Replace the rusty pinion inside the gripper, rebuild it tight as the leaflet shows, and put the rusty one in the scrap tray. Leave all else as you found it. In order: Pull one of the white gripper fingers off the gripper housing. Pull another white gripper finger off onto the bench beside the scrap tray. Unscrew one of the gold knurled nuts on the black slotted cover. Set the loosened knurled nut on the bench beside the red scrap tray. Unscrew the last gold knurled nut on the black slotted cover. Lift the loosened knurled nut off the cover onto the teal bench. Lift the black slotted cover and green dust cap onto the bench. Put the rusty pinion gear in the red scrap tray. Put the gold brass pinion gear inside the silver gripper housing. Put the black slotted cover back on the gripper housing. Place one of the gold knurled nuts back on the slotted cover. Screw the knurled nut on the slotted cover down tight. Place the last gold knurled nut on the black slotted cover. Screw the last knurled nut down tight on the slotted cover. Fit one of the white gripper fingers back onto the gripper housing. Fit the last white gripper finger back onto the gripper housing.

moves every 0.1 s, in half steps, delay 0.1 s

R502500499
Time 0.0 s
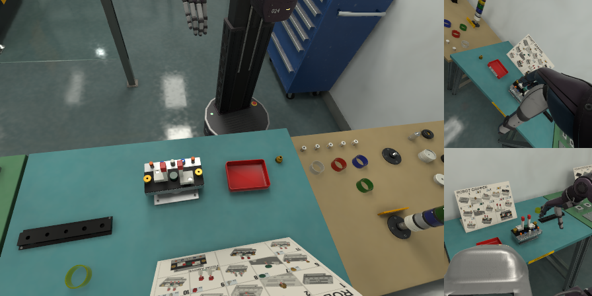C558 R492590412500600500537500407081t513490603i518589604m503590605r489590602l476588586e462565493

Rm500499500
Ri498500500m500484499r500491501l500498501
Ri496500500m500463488r500464495l502480506
Ri496500500m501453468r502446473l505455497
Ri497500500m502464463r502456456l506448473
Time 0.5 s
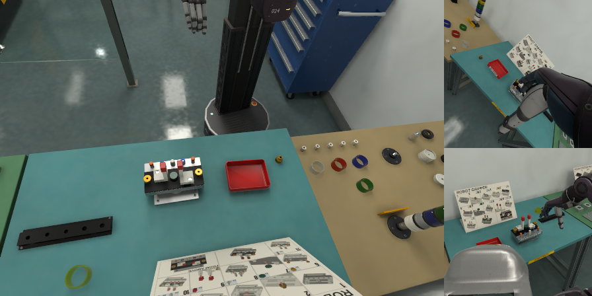C558 R492590412500600500537500407068t513490603i514589604m504553593r489553596l478566591e462565493

Rm501484473l503468461
Rl502489470
Rm500499494l500500486
Rr500501496l501500495
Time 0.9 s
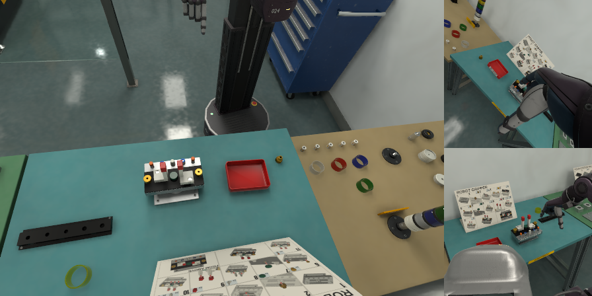C558 R492590412500600500537500407061t513489603i513589604m505537565r491533559l482532553e462565493

B501498500
Rr500501497 B502492500
B504485500
R499502496 B506478500
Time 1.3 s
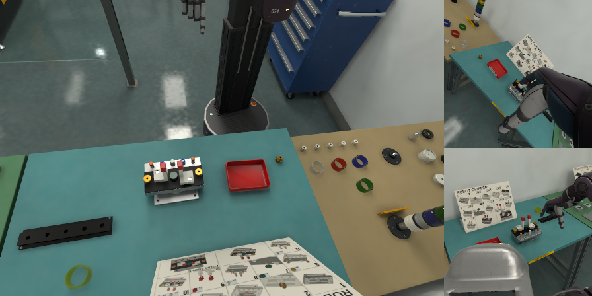C558 R490589410500600500537500407060t513489603i513589604m505536563r491534556l482533550e460565491

B508470500
B509464500
B511459500
B513454500
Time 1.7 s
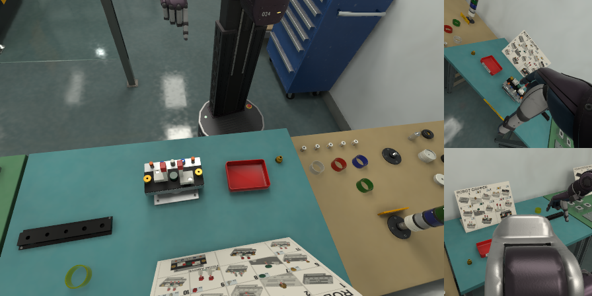C558 R477590400500600500537500407060t513489603i513589604m505536563r491534556l482533550e447565482

B514450500
B514447500
B514445500
B515443500
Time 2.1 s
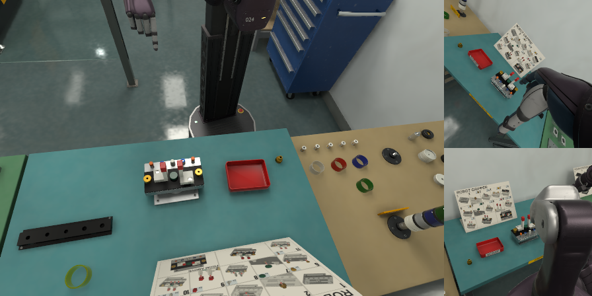C558 R458590386500600500537500407060t513489603i513589604m505536563r491534556l482533550e428565467

B515444500
B515446500
B514447500
B513451500
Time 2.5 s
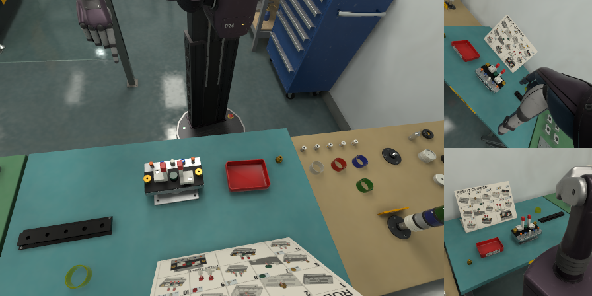C558 R437590371500600500537500407060t513489603i513589604m505536563r491534556l482533550e408565452

B512454500
B511460500
B509466500
B508471500
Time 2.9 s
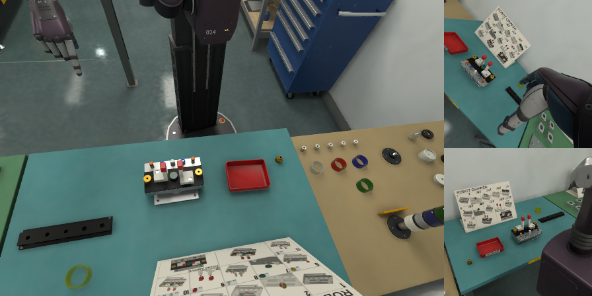C558 R422590359500600500537500407060t513489603i513589604m505536563r491534556l482533550e393565441

B506478500
B504486500
B502494500
hold
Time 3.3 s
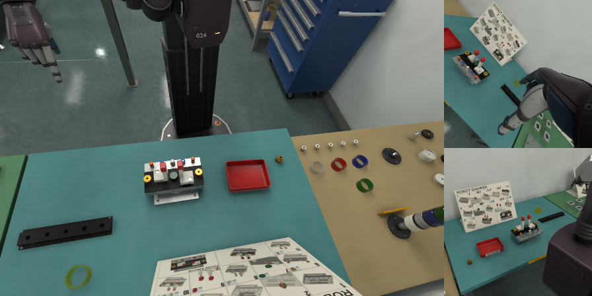C558 R416590355500600500537500407060t513489603i513589604m505536563r491534556l482533550e387565437

hold
hold
hold
hold
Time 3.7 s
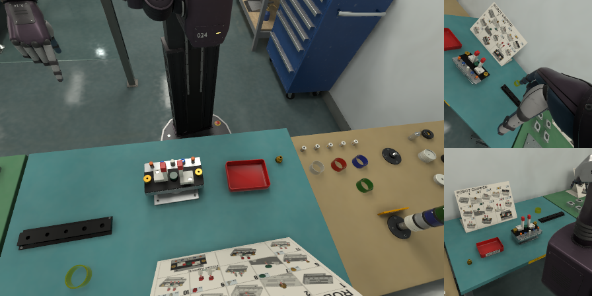C558 R417590355500600500537500407060t513489603i513589604m505536563r491534556l482533550e387565437

hold
hold
R504500499
R510504492
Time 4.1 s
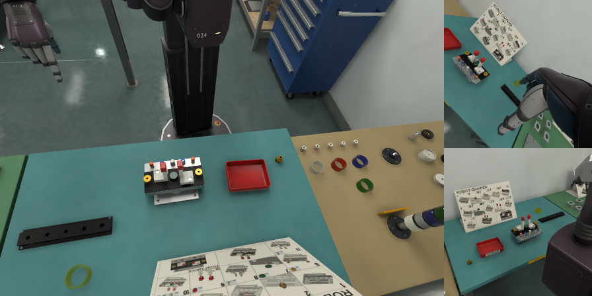C558 R417590355500600500537500407060t513489603i513589604m505536563r491534556l482533550e387565436

R524510477501498502500
R545520459503494501500
R565532442504492499500e502526419
R579548433503494495500e505544403
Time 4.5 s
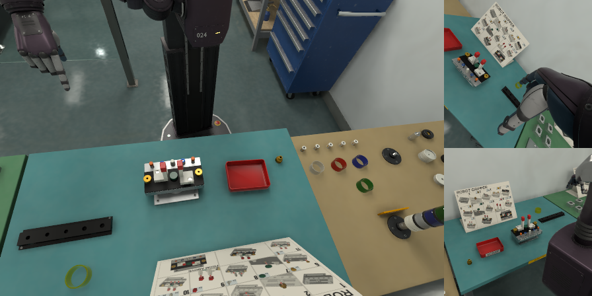C558 R424594348500600502540502408060t513489603i513589604m505536563r491534556l482533550e388567426

R586562431503496491500e509562400
R586574437503502484500e512582405
R579580446505508477500e514600422
R565582455506514473500e516606440
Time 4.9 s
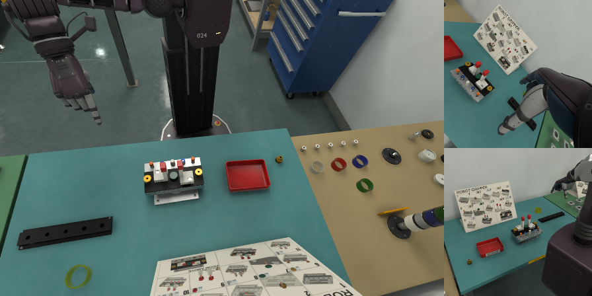C558 R441608336510599505540501408060t513489603i513589604m505536563r491534556l482533550e390583407

R545578466506518473500
R528570476506520475500e513588483
R512558485506520479500e510592492
R501542491506516485500e508574499
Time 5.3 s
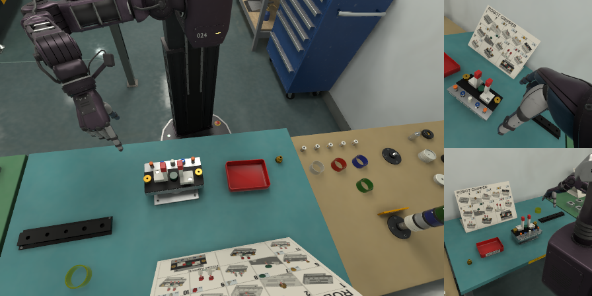C558 R447622330528596507527499404060t513489603i513589604m505536563r491534556l482533550e392600402

R501520496502510493500
hold
hold
R503500501
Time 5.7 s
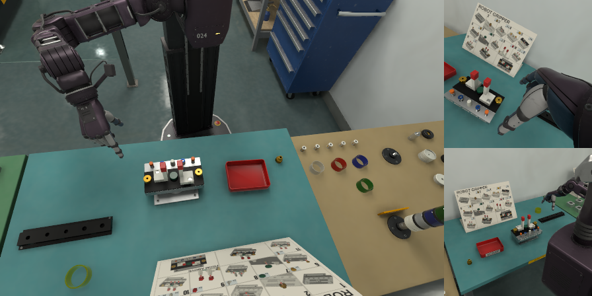C558 R447625329531595507523499403060t513489603i513589604m505536563r491534556l482533550e393604403

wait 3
R504498501
R505498503
hold
hold
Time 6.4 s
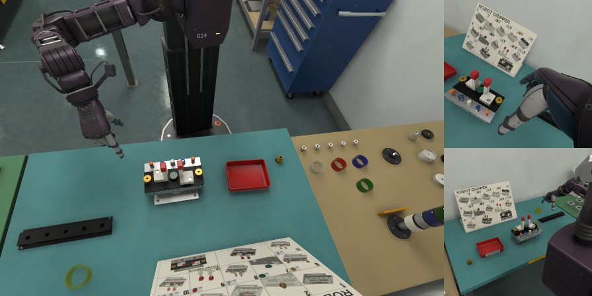C558 R447625330531595507523499403060t513489603i513589604m505536563r491534556l482533550e393604403

hold
R512510492501500497500t500510501i500490501
R524524483502502493500t500512501i500489501
R537538471502506489500t500514501i500486501
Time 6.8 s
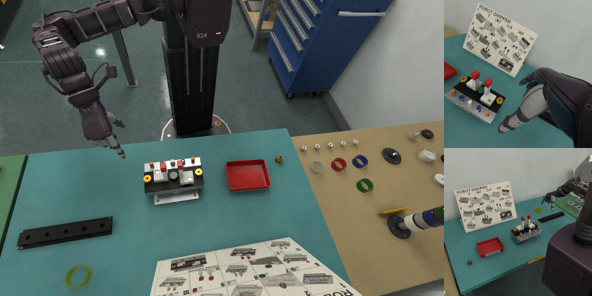C558 R449627328533594507523500403048t513497605i513580605m505536563r491534556l482533550e393605401

R545550464504506486500t500512500i500487500
R543546464502506489500t500512500i500487500
R534534476501504491500t500506500i500496500m500500499
R520516489t502524496i502479496m501500498r500500498l500500498
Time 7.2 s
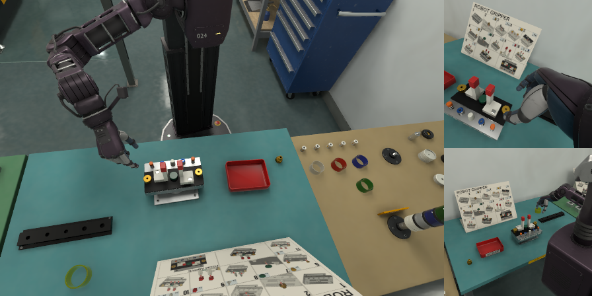C558 R457636321541591508519500402028t513511605i513566605m505536563r491534556l482533550e400615396

R508506497t500503500i500497500m501500500r501500500l500501500
Rt499501500r501500500l500500501
Rt499493501r500500501l500500501
hold
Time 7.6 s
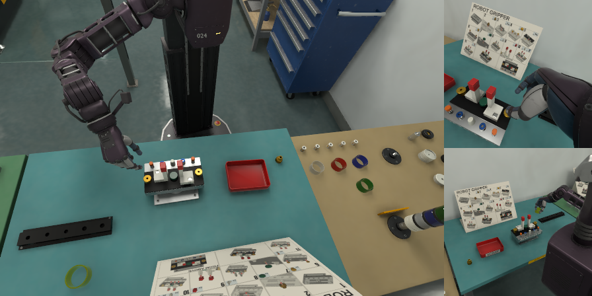C558 R458636321542591508519500402020t513516604i513563605m506536563r492534555l482533550e401616395

R506506500t500505499i500495499m499500499
R518518496t502520495i502480495m500500498r500500498l500500498
R527530493t500509499i500493499m500500499r500500499l500500499
R535538492t502520494i502482494m500500498r500500498l500500498
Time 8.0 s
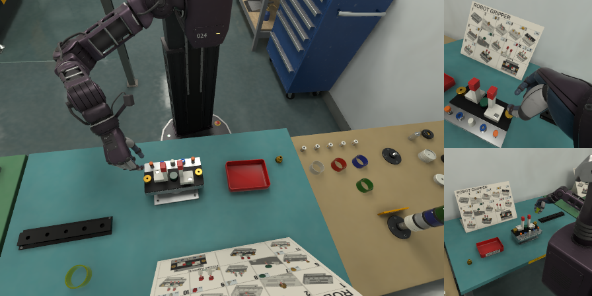C558 R461640320542591508519500402002t514529602i514550603m505536561r492534554l482533549e403619394

R541548497t499489503i498511503m500500501r500500501l500500501
R550558504i499511503
R549556509
R541548509
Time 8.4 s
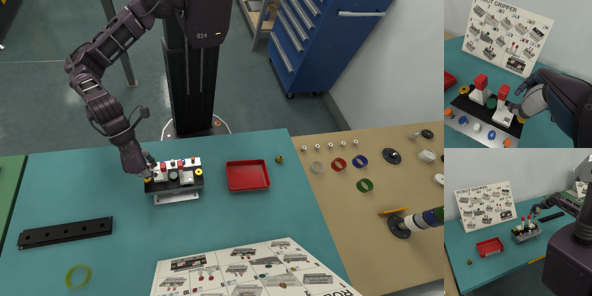C558 R469650320542591508519500402015t513520605i513559605m506536562r492534555l482533550e408626393

R527530506t500498500
R512512504
hold
hold
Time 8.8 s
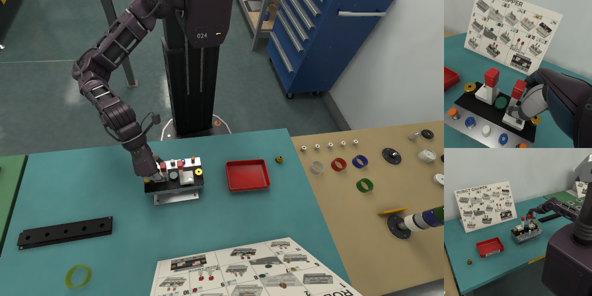C558 R473654321542591508519500402017t513518605i513560606m506536562r492534555l482533550e410629393

hold
R503500501t500506500i500494500
hold
Rt500506500i500494500
Rt500505500i500494500
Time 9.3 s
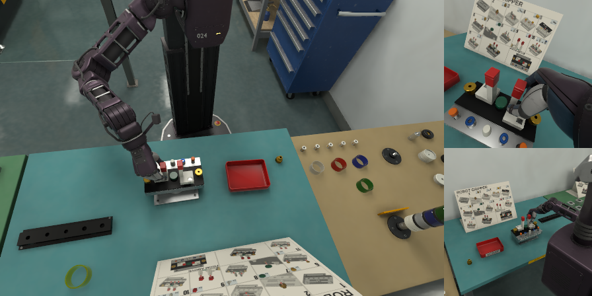C558 R473655321542591508519500402009t513523605i513555606m506536562r492534555l482533550e410629393

Rt500504500i500494500
Rt500501500i501493500
Rt501511497i502488496m500500499r500500499l501500499
Rt502523490i504477489m500500498r500500498l501500498
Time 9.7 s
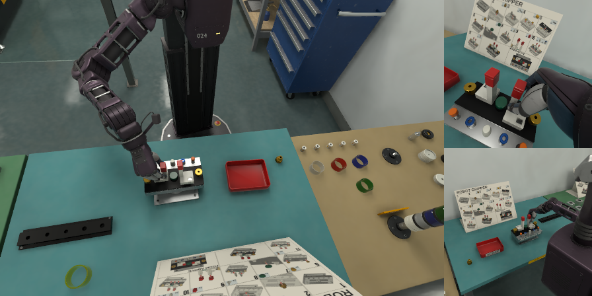C558 R473654321542591508519500402006t513524605i513551606m506536562r492534555l482533550e410629393

Rt504533484i506470482m500500497r500500497
R503496501m500500497l500500498
R503492501t504532485i505470483m500500497r500500498l500500498
R504490501m500500497r500500498
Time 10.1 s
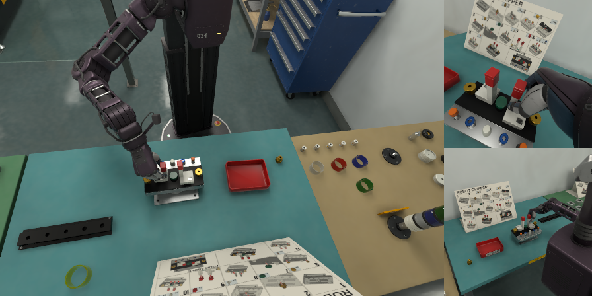C558 R473654321542591508519500402004t513526604i513550605m506536558r492533552l482533547e410629393

R504488501r500500498l501500498
R504484501t505533484m500500497r500500498
R506482500
R506478500i506471484m500500498r500500498l500500498
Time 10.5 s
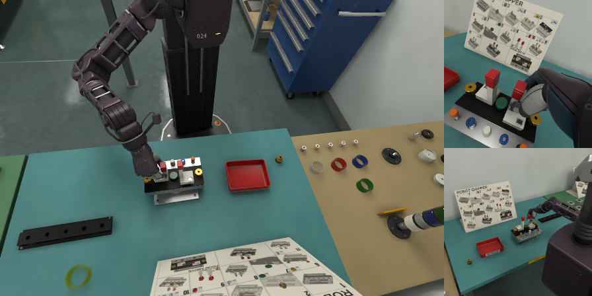C558 R473653320542591508519500402005t512526604i513550605m506536555r492533550l483533545e410628392

R504488501
R502494499t505532484m500501498r500501498
hold
hold
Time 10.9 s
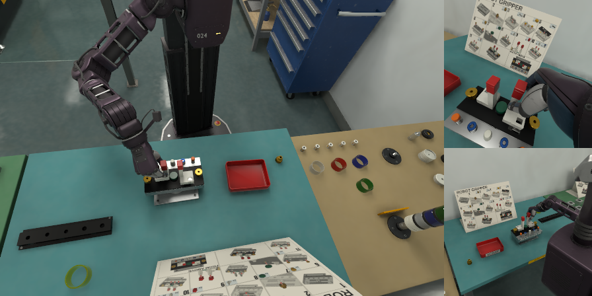C558 R474651320542591508519500402005t513526604i513550605m506537553r492534548l482533544e411628391

hold
hold
Rr499501499l500501499
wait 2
R499484503t505530486i506472485r500501500l500501500
R492468501t504528487i505473486
R469462496t504528488i505474487
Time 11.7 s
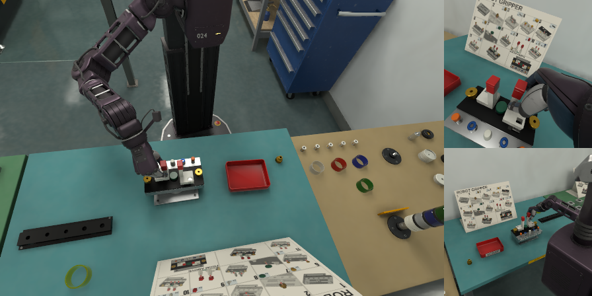C558 R473649320542591508519500402005t513526604i513550605m506537553r492535547l482534543e410627391

R441468493t503527488
R413486487499500503500i505475488
R400508485
R406542485t504526489i505475488
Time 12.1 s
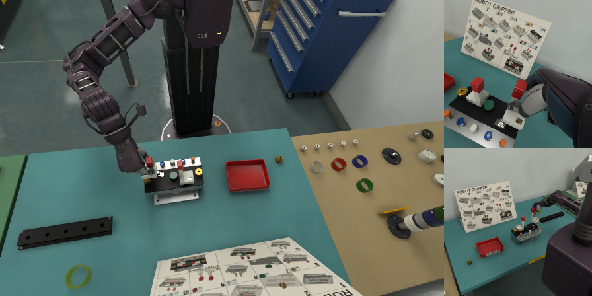C558 R460645318541591507519500402005t513526604i513550605m506537553r492536547l482535543e403621395

R422572488498500501500
R447594493
R469600496
R487590498
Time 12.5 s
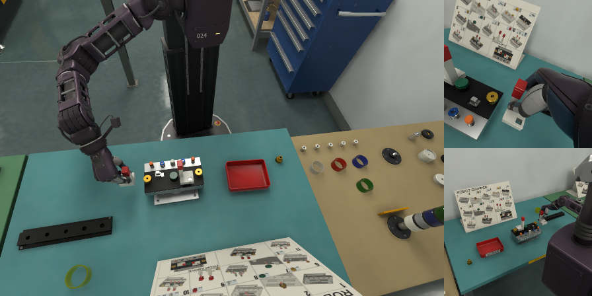C558 R446660316541591507519499402005t513526604i513550605m506537553r492536547l482535543e402625399

R494570500
R499546503
R501528504
R503514501
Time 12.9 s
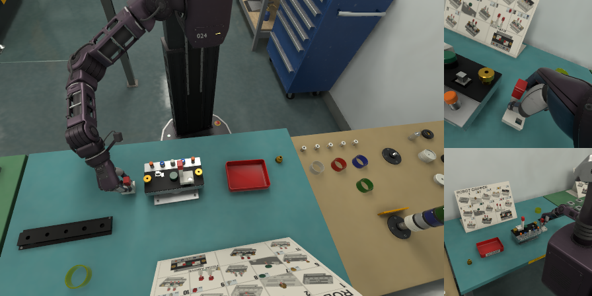C558 R444673315541591507519499402005t513526604i513550605m506537553r492536547l482535543e405630400

Rt503525489i505476488
hold
hold
Rt501513496i502487496
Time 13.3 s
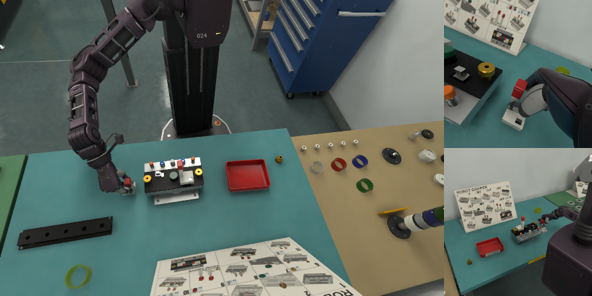C558 R444674315541591507519499402005t514526604i513550605m506537553r492536547l482535543e405630400

Rt500501500i500500501
Rt500498500i500502500
R503498501t500496500i500504500
Rt500491500i500509499m500500502r500500501l500500501
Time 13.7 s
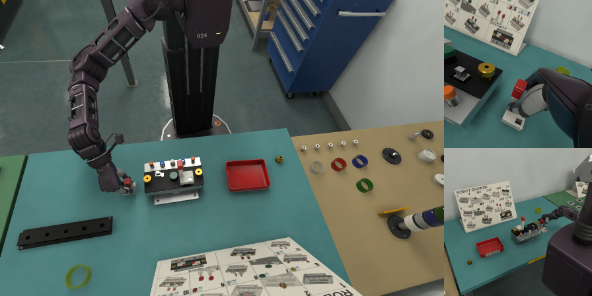C558 R444674315541591507519499402009t513523605i513553606m506537553r492536547l482535543e405630400

Ri500509499m500498503r500499504l500499503
Rt500496500i500505500m500498506r500499503
Rm500499506r500499505l500499504
Rm500500505r500499504
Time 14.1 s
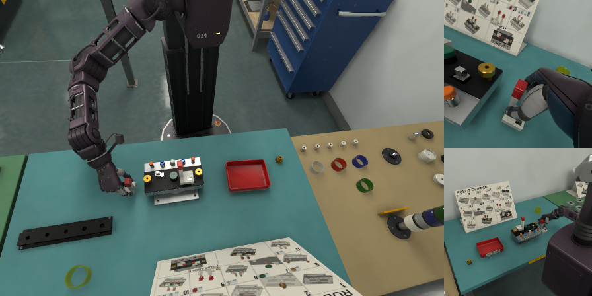C558 R444674315541591507519499402019t513517605i513561606m506535558r492534551l482534546e405630400

R501498502m499501504r500499504l501499503
R498492501r500500502
R491480499m500501501
R482462498t499501500r500500501l500500501
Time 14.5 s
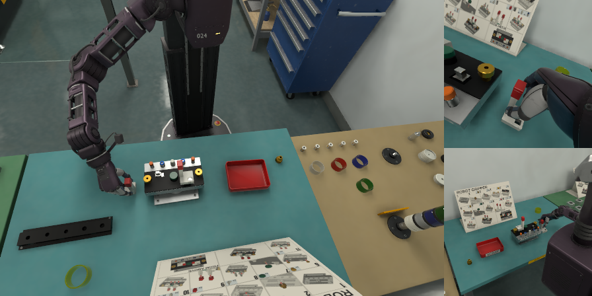C558 R443673315541591507519499402019t513517605i513561606m505536562r492534555l482533549e405629400

R471442495
R471432495
R484428497
R511438502
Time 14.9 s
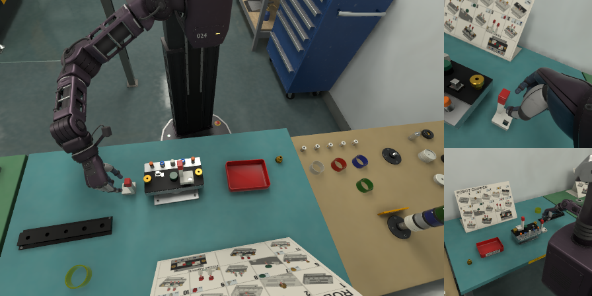C558 R438660314541591507519499402018t512518605i513561606m506537562r492534556l482533550e401623399

R541456509
R570468514
R591472520502500499500
R604472522
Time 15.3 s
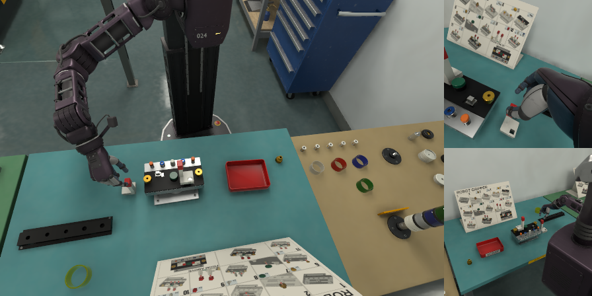C558 R450653316540591507519499402018t512518605i513561606m506537562r492534556l482533550e402621397

R607472523
R606476521
R604480522501500497500
R595496519
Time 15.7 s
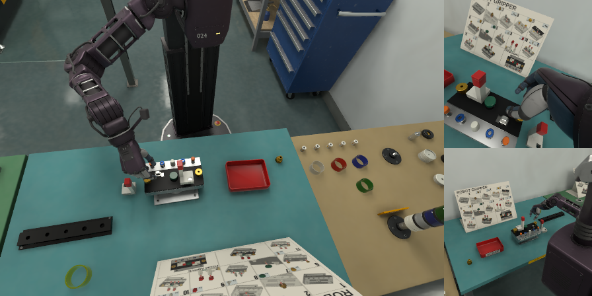C558 R471648320541591508519500402018t512518605i513561606m506537562r492534556l482533550e409626392

R575520517
R555532513
R537534511
R523522505
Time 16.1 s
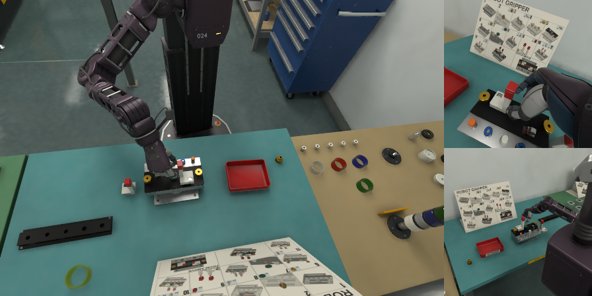C558 R483653323541591508519500402018t512518605i513561606m506537562r492534556l482533550e415632390

R509512503
hold
hold
hold
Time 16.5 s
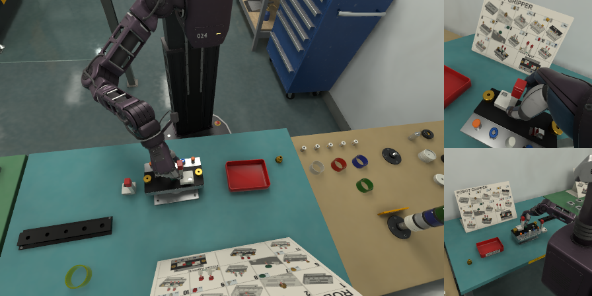C558 R484655323542591508519500402018t512518605i513561606m506537562r492534556l482533550e416633390

Rt500505500i500493500
hold
Rt500505500i500493499
Rt500505500i500493500
Ri500494500
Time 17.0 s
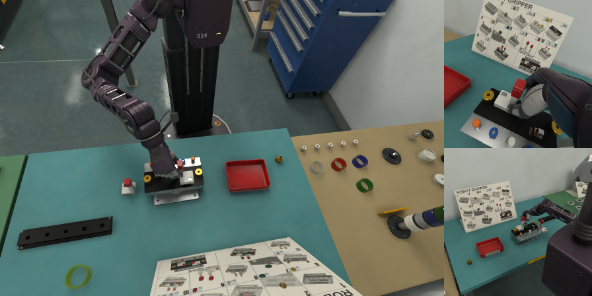C558 R484655323542591508519500402008t513524605i513553606m506537562r492534556l482533550e416632390

Rt500504500i500498500
Rt501511497i502488496m500500499r500500499l500500499
Rt502523491i504477489m500500497r500500497l500500498
Rt504531485i507469483l501500498
Ri506470483m500500497l501501498
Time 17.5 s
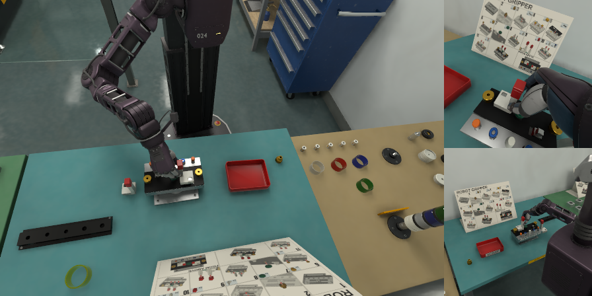C558 R484655323542591508519500402005t513526604i514551606m506537560r492534554l482533549e416632390

R503496501t503531485i505469482m500500497r500500498l501501498
R501494502t504531485r500500498
R499492503m500500497r500500498l500500498
R499490504
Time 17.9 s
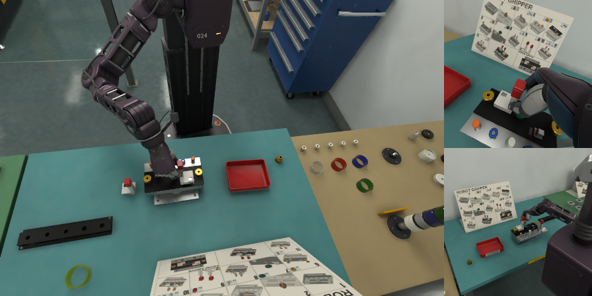C558 R484654323541591508519500402004t512527604i513551606m506537557r492534551l483534546e416632390

R497486505m500500498r500500498l500500498
R497482505m500500498r500500498
R496480506
R494478506
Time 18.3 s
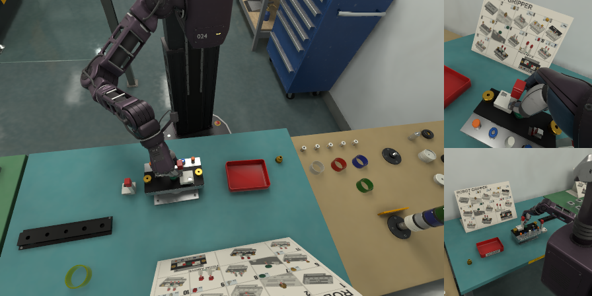C558 R484653323542591508519500402005t512526604i514550606m506537554r492534549l482534544e415631389

R497490505m500501499r500501499l500501499
R500496500
hold
hold
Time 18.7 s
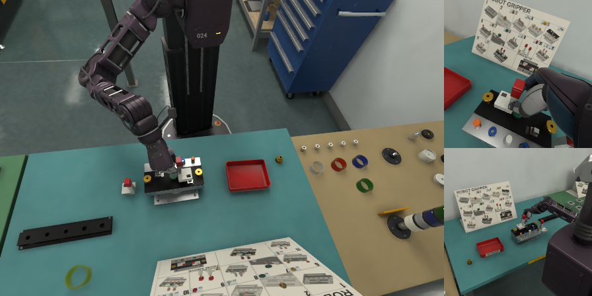C558 R483651323542591508519500402005t512526604i514550606m506538553r492534548l482534543e415631389

Rr499501499l500501499
R501496502t505530486i506470484
R504486501t504528487i505471485
R510474499t504527488i505472486r500501499
R530474488i506473486
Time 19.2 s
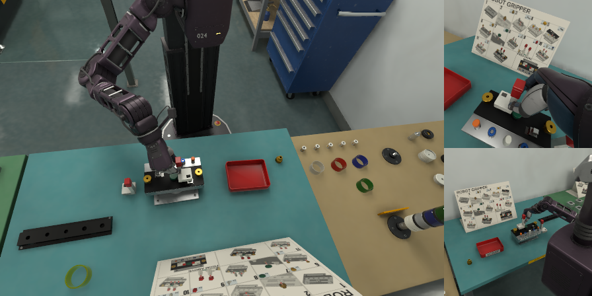C558 R483649323542591508519500402005t513526604i513551606m506538553r491535547l482535543e415630388

R552486474t504526489i505473487
R577508459499500498500i505474487
R590528453
R593544452499500498500t503525489
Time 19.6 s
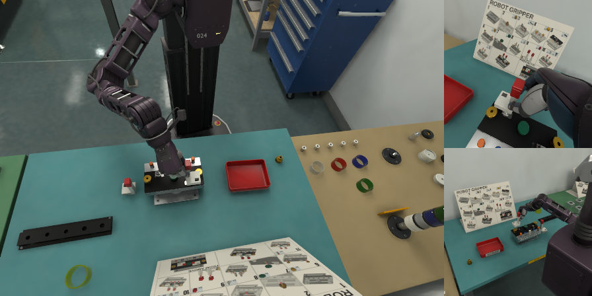C558 R495649317542590508519500402005t513526604i513551606m506538553r492536547l482536542e429633381

R588556454499500498500
R575572460
R559584469
R539578483499502498500
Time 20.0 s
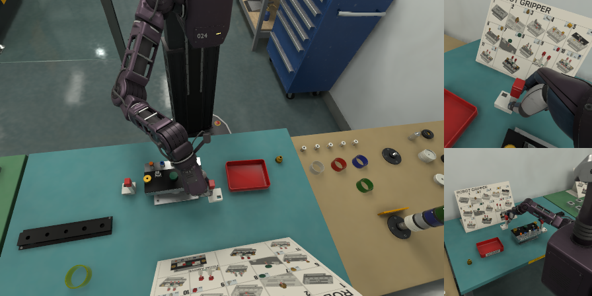C558 R511661308543590509519501402005t513526604i513551606m506538553r492536547l482536542e446637377

R519566494
R506546498
R501530502
R501514502
